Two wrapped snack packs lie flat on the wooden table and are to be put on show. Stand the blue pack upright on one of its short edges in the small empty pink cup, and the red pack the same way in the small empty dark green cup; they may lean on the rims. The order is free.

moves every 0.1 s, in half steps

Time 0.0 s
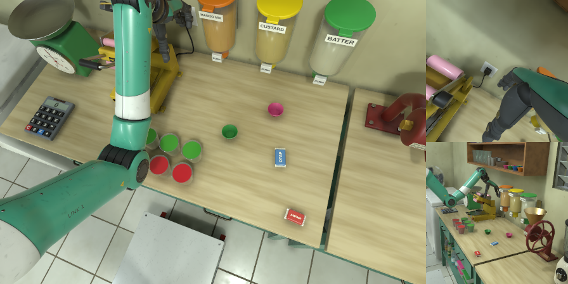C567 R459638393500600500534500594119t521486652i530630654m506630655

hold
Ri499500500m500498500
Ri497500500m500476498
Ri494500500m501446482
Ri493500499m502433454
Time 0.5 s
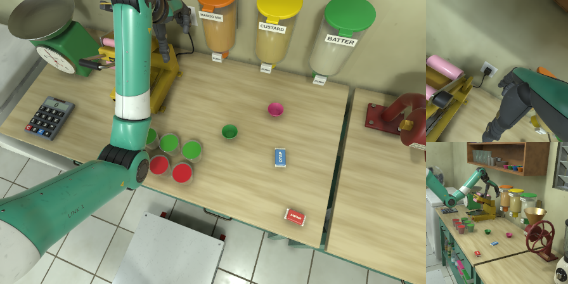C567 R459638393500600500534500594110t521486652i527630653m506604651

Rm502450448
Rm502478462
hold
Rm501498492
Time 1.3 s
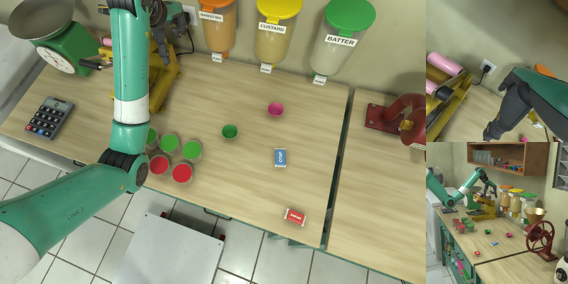C567 R459638389501600499536501593073t522492653i521617656m508554593

R517510423491516496500t500513500
R530516413489522494500t500512500i500494499
R540522413488524493500t500512500i500490496
R548526419484526491500t500511495i501488490
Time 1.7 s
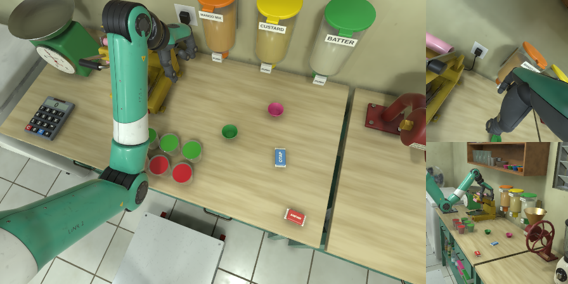C567 R466643368505599491552505585049t522509653i522604653m508554593

R556530425484526491500t501512488i502487483
R564534431484528491500t502510485
R569536434483528490500t501506488
R573538439483528490500t501505490
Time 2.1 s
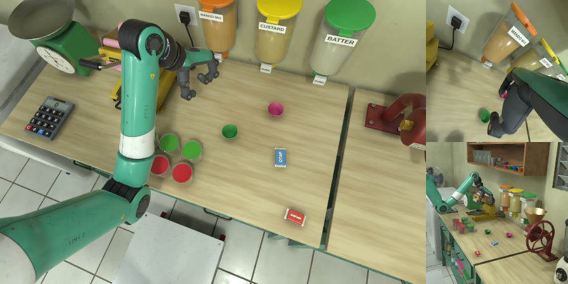C567 R481650352508597479569510571032t523522638i524593637m508554593

R573538445484528491500i501499498
R577542447484530491500t501502497
R579542451483530490500t501500499
R579544454484528488500
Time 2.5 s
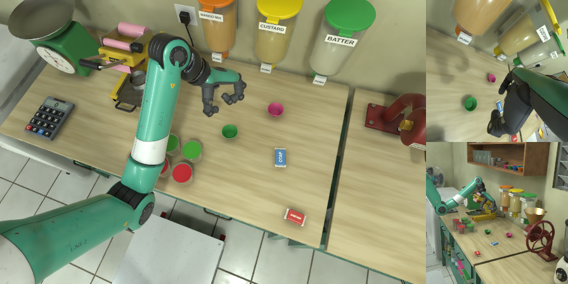C567 R498659340508593465584513553028t525524633i525592635m508554593

R579546457484528488500
R583548459484530488500t499500500
R584548465486530489500
R582550467486530489500
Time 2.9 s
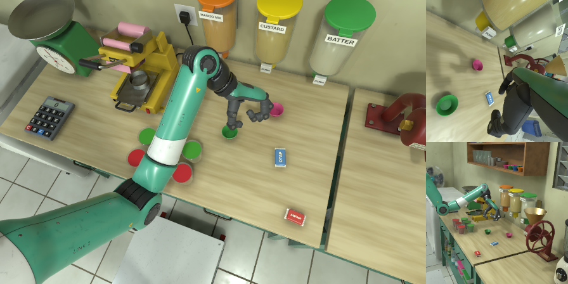C567 R516670331504588453595511530028t524524633i525592635m508554593

R583554469484530488500
R582556471484530488500
R579558474484528488500
R574560481486528489500
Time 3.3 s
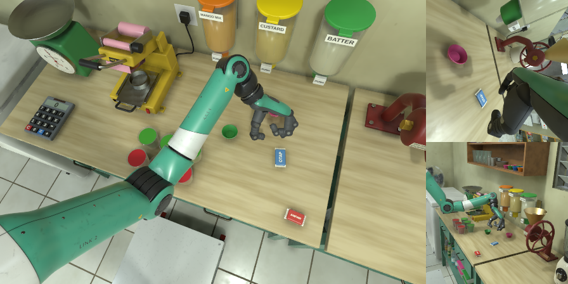C567 R533682324498581442600507506028t524524633i525592635m508554593

R567562487486528489500
R550552493488522489500
R530538500493514492500
R515524504498508496500
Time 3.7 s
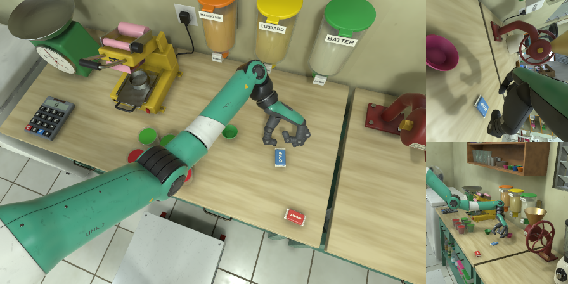C567 R542692323493576436600501490028t524524633i525592635m508554593

R506510502
hold
hold
hold
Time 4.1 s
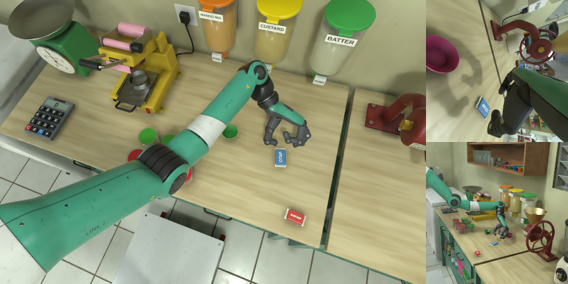C567 R542693323493577436599500490028t524524633i525592635m508554593

R494518495
R490536490
R491548486
R494550485
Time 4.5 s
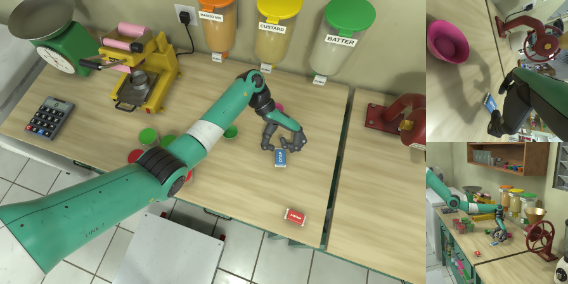C567 R541701320493577436599500490028t524524633i525592635m508554593

R496542489
R498528493
R500512497
hold
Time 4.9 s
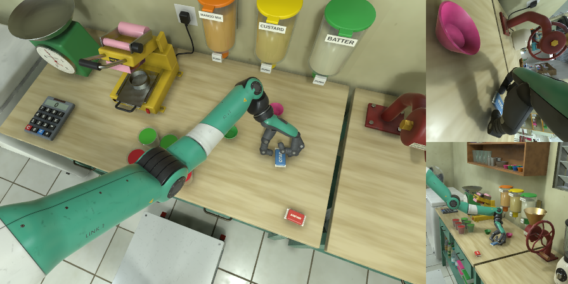C567 R540706319493577436599500490028t524524633i525592635m508554593

R500500500
Ri499500500
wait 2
R500500500t500505500i500494500
Rt500510500i501489500
Rt500511500i501488500
Rt500509500i500495500
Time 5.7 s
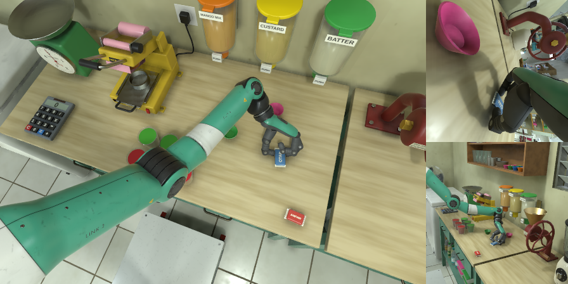C567 R540706319493577436599500490017t524531634i525584636m508554593

Rt500496499i500499499
Rt501497499i501497498m500500498
Rt501499498i501495497m500499496
Rt501503499
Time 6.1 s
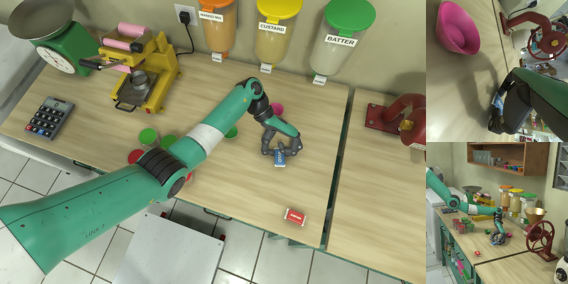C567 R540706319493577436599500490018t524529633i526582634m508554591

R502494501503500500500t500505499i500497500m500500496
R500484503507500500500t500502500i500498501m500500496
R501474508513500502500t500501500m500500496
R501468516522500504500m500500496
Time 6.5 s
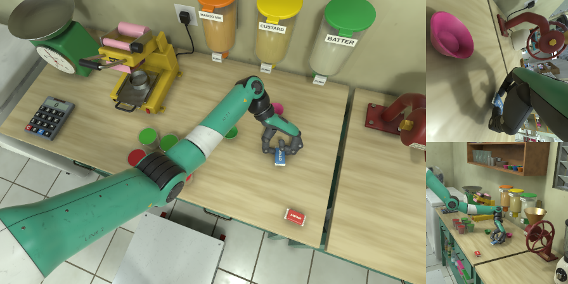C567 R540703320493580441599502490016t525531633i526583636m508553586

R502464524531500506500
R502468527532500507500t500501499i501496498m500501497
R503470530534500505500t500502499m500501497
R502472534535500506500
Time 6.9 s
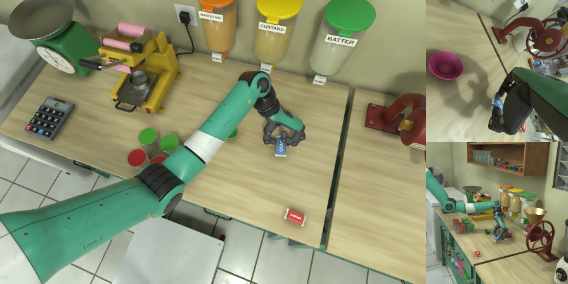C567 R541697326490591459599507491016t525531633i526582635m508554583

R502474534535500506500t499501499i500498499m500501498
R502478534535500506500i500497499
R502480534535498506500t499501499i500496499
R504480535535498506500t500499500i500498500
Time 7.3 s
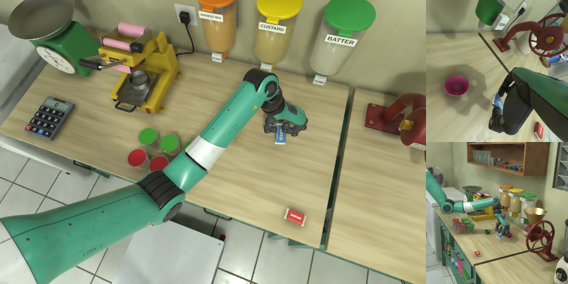C567 R541692336485598488599514495017t524531633i526582635m508555580

R504482535535500506500t500501500i500497499m500500501
R502484534534500505500
R502486534535500506500t500503499i501496498m501500500
R502486537535500506500m500500499
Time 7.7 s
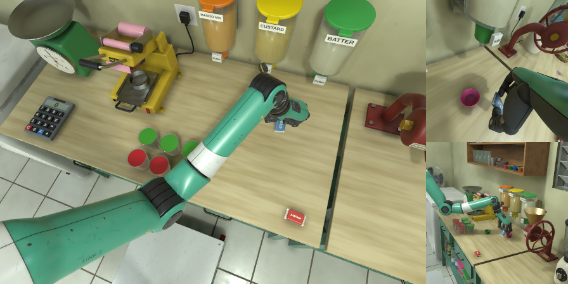C567 R541688345481597514598519500017t524531633i526582635m509555581

R504488535535500506500t500503498i501495498m500500498
R502490534535500506500
R502494531535500506500
R502498531535500506500t500502499
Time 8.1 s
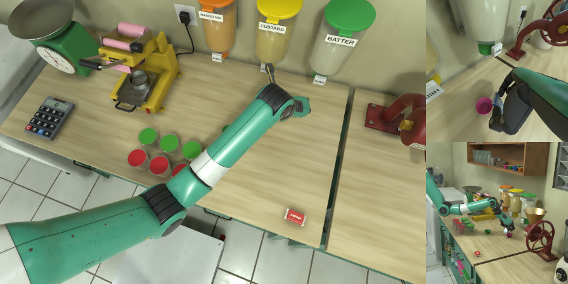C567 R542686353477590536597523506016t524532633i526582635m509555579

R503500530535500506500
R504502528535500506500
R501508526535500506500
R500514520534500505500
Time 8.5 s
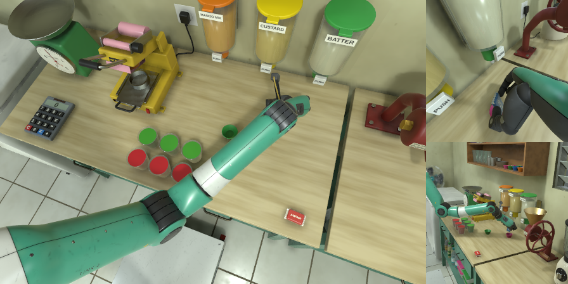C567 R542685362472575560596526513016t525533633i526582635m509555579

R500514513528500503500
R501514506520500503500
R502512501513500502500t500501499m500501499
Ri501496499
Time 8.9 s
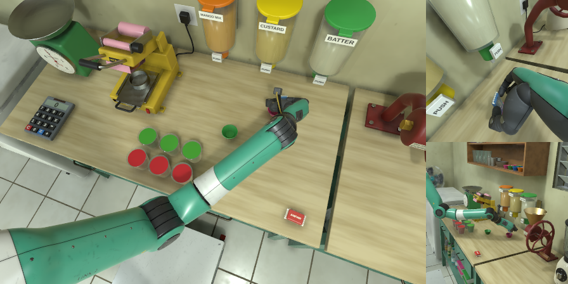C567 R542687364470563571595525518016t525532633i526582635m509555579

Rt499499500i500498500m500500501
Rm500499503
Ri500498499m500499504
Rt500500499
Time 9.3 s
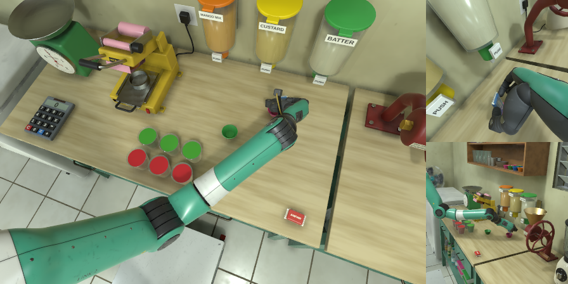C567 R542688364470563572595525518017t524531634i526582635m509555581

hold
hold
hold
R500510500
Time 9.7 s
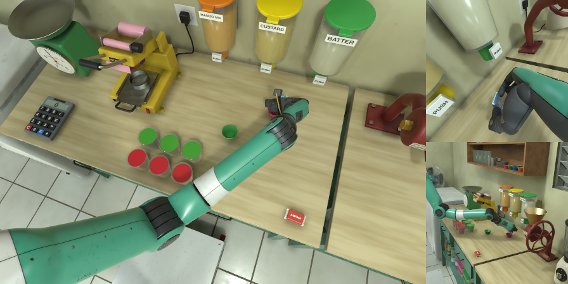C567 R542688364470563572595525518018t524531633i526582635m509555582

R500522503498502499500
R500528503
R502528501
R500522500
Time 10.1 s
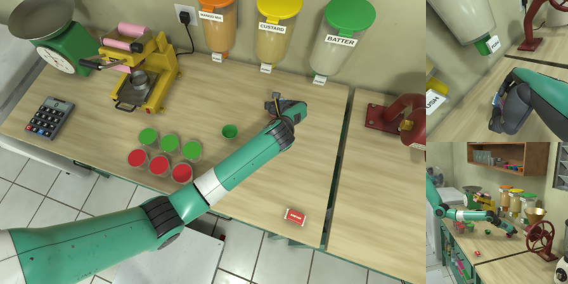C567 R542693365471564571595525517018t524531633i526582635m509555583

R500514500
hold
hold
hold
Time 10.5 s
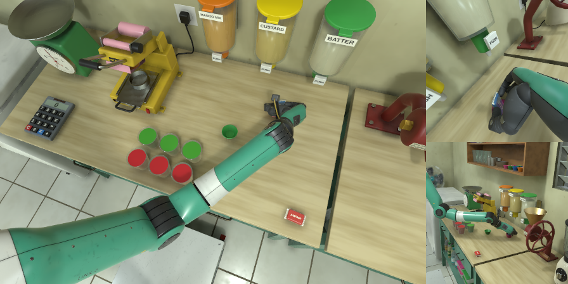C567 R542695365471564571595525517018t524531633i526582635m509555583

R500500500499500502500i500499500m500500501
hold
Rt500499500i500501500m500500499
Rt500498500i500501500m500500499
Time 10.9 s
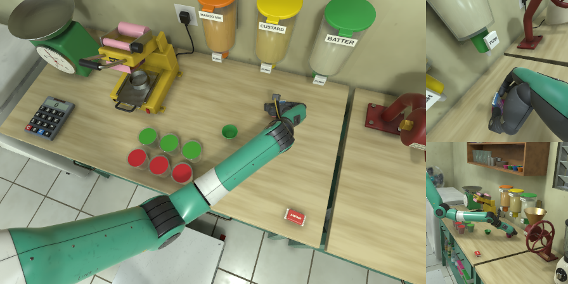C567 R542695365470564571595526517018t524530633i526583635m509555583

Rt500497500i500502500
Rt500497500i500503500
Rt500495501i499507499m500500502
Ri499507500m500499506
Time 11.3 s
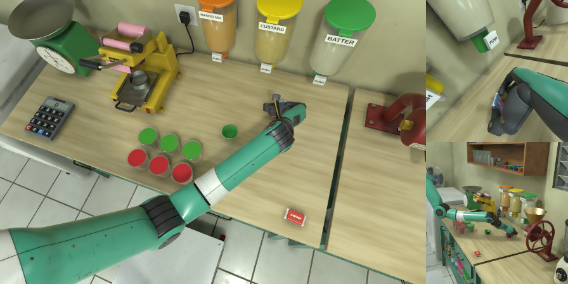C567 R542695365470564571595526517024t524526633i525587635m509555583

Rt500498500m500500507
Rm500500507
Ri500501500m500500505
hold
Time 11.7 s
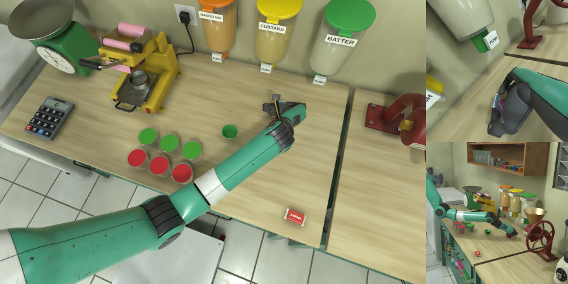C567 R542695365470564571595526517028t524524633i525592635m509554592

hold
Rm500500501
R502492491
R508480476
R516470455500494497500
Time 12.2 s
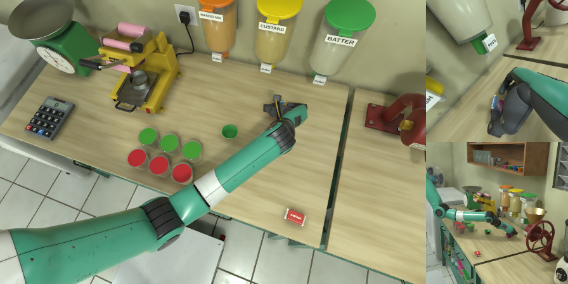C567 R543693362471564571595525516028t524524633i525592635m509554593

R521468431499484494500
R525474414499478492500
R526482405498474489500
R523488402497472490500
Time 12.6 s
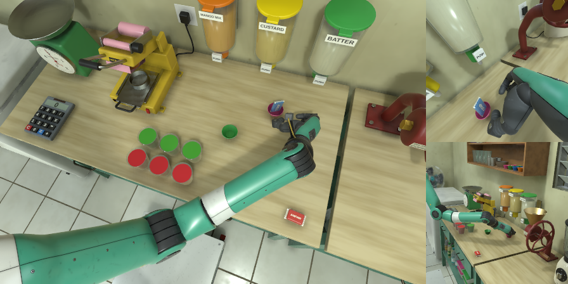C567 R548688344465567566593519530028t524524633i525592635m509554593

R521492401499472492500
R520494400499472492500
R521496398497472490500
R521498398497472490500
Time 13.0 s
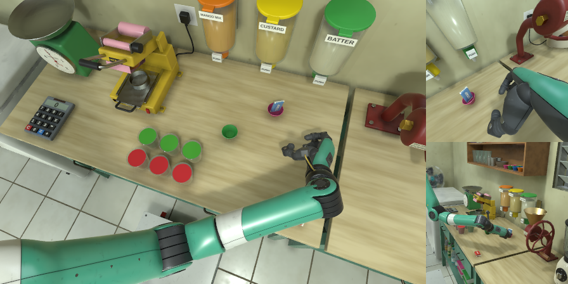C567 R552686321458571557586513549028t524524633i525592635m509554593

R520500400497472490500
R520500400497472490500
R517500400497472490500
R518502399497472490500
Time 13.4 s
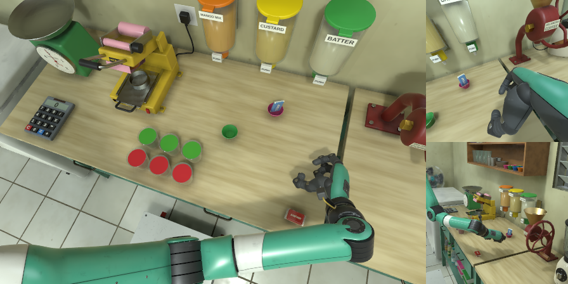C567 R556687299453575546575507565028t524524633i525592635m509554593

R517506400497472490500
R517508400497470488500
R514510401497468488500
R511514408496468489500
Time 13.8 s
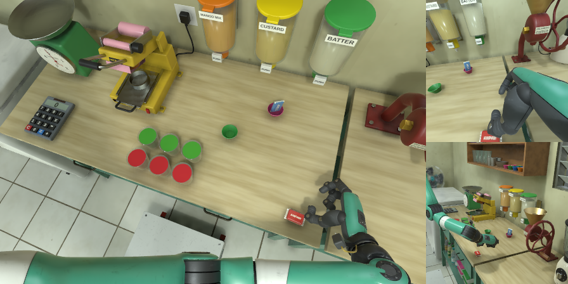C567 R559689276451580535560502580028t524524633i525592635m509554593

R508518419496468489500
R503520440497472490500
R498518469496480492500
R496514489496490495500
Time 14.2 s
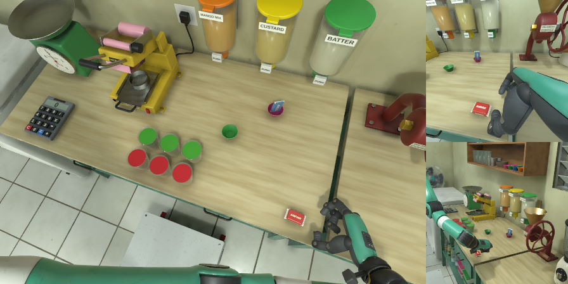C567 R559693262451584523542499591028t524524633i525592635m509554593

R500506497498496499500
hold
hold
hold
hold
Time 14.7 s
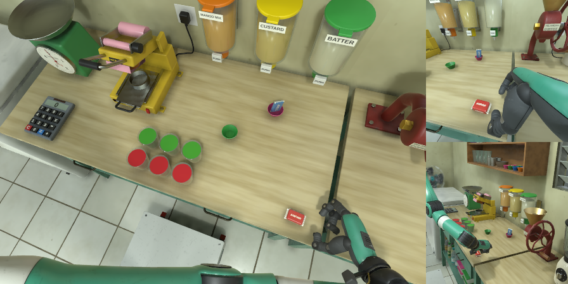C567 R559694262451585522541500591028t524524633i525592635m509554593

R488510506
R478520513
R467530518
R463536520
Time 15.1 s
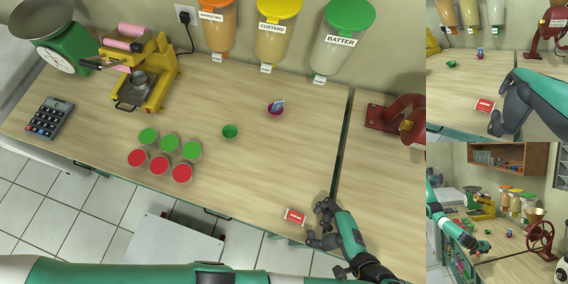C567 R555698264451585522541500591028t524524633i525592635m509554593

R464540518
R473536512
R485528506
R492520504
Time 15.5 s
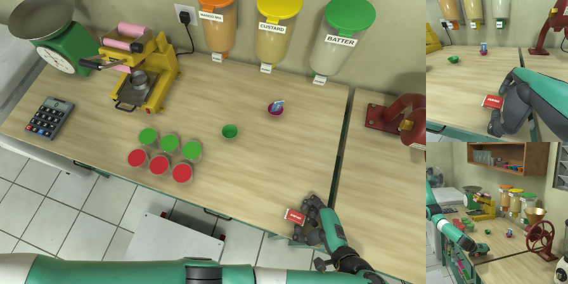C567 R549706267451585522541500591028t524524633i525592635m509554593

R497508500
hold
R500500500
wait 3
Rt500505500i500494500
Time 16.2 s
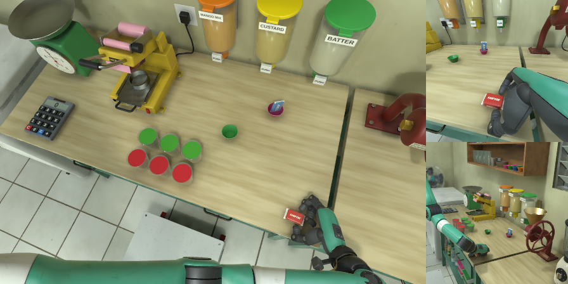C567 R549707267451585522541500591028t524524633i525592635m509554593

Rt500510500i501489500
Rt500512500i501488500
Rt500509500i501495500
Rt500497500i500500499
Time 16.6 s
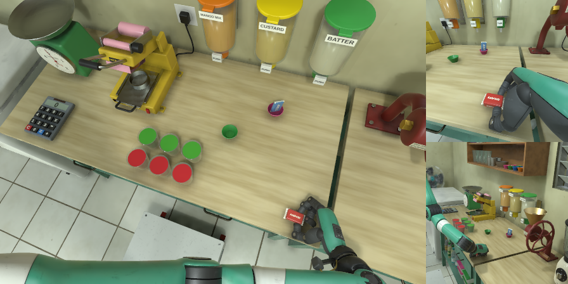C567 R549707267451585522541500591015t524533634i525583636m509554593

Rt500496499i500498498m500500499
Rt501498498i501495497m500499496
Rt501502498
R498494503498500499500t501505499i501495500m500500496
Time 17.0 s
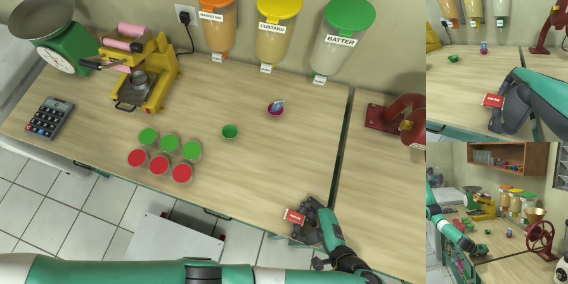C567 R549707267451585522541500591017t524530632i526581634m509554590

R494484508495500494500m500500496
R487474520488500489500t500504499m500500496
R475468536482502484500t500505499i501494498m500500496
R467466548478504479500i501493498m500500496
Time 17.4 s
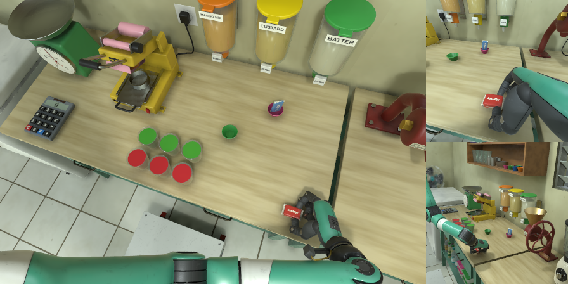C567 R546702272459590514542505591015t525532633i526582636m509554585

R460468557477502478500m500500496
R457470565477502478500
R456472569476502475500m500501497
R453474570476502475500
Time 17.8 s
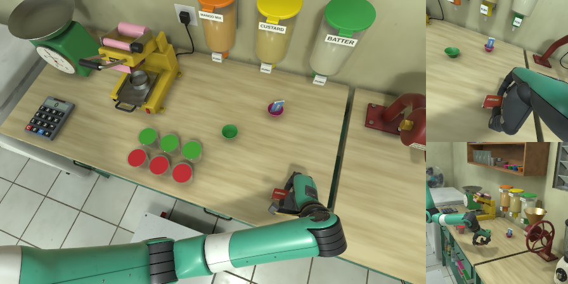C567 R539697283474597500545512588015t525532634i526581636m509554581

R452476571477502478500
R452478571477504478500m500501499
R453480573476502475500
R453482573476502475500
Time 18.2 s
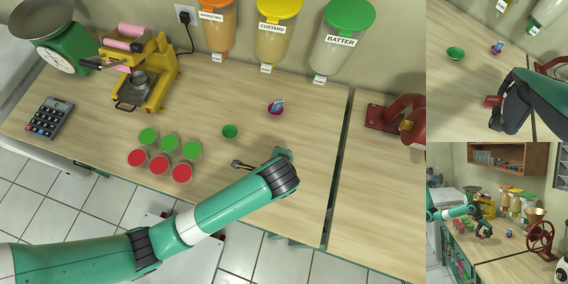C567 R528691300495598479551521584016t525532634i526581636m509555579

R453484573478502476500
R452486571477502478500
R452488571475502476500
R455488571475502476500
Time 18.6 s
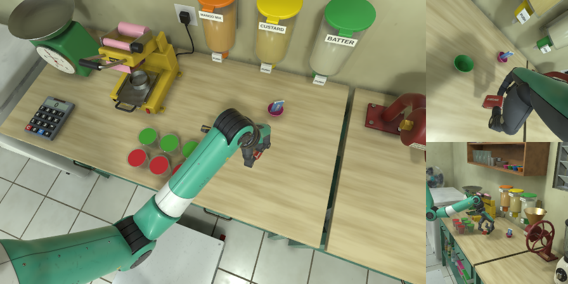C567 R518687315512591461557526578016t525532634i526581636m509556579

R454490568475502476500
R456492569476502475500
R455496567478502476500
R458498563478502476500
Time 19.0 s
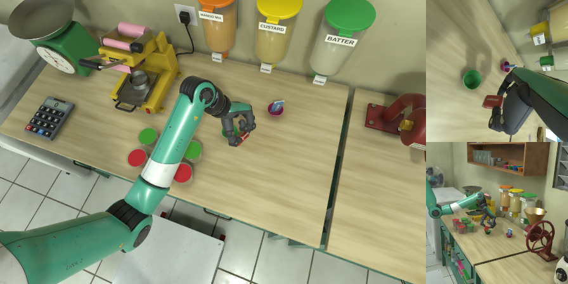C567 R508685330527578444564529572016t525532634i526581636m509556579

R461502558475502476500
R465506554475504476500
R471510546477502478500
R479512532482502481500
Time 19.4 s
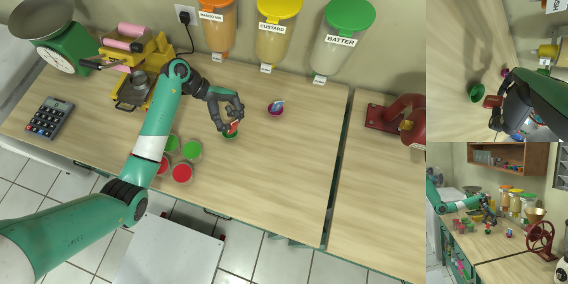C567 R502685340537563431570530565016t525532634i526581636m509556579

R490512517488502486500
R495508506493500492500
hold
hold
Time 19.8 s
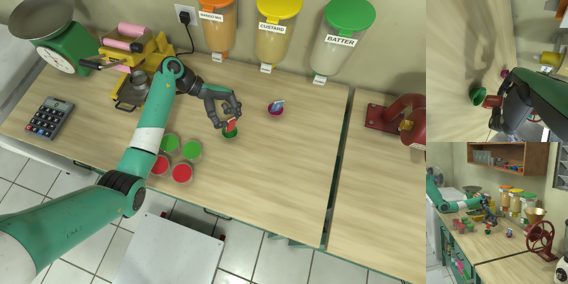C567 R500687343542552426573529562016t525532634i526581636m509556579

R500502500
hold
hold
hold
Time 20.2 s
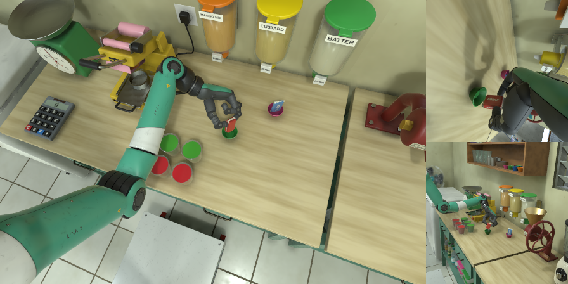C567 R500687343542553426573529562016t525532634i526581636m509556579

R502510501
R502520501503500500500
R502524501504502501500
R500526500
